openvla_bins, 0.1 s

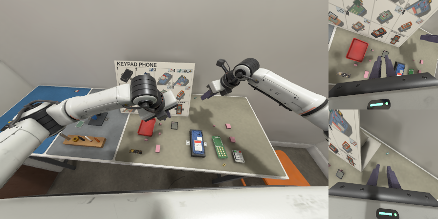R 239 -72 631, -18 27 95, 93 -28 26, 27. L 9 32 505, 22 29 93, 89 -45 -7, 14. Base. Head -2 52. Camera 559, 0 -62 -79

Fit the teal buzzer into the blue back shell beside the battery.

123 120 142 131 112 110 55 128 128 128 128 128 128 28 128 128 128 128 128
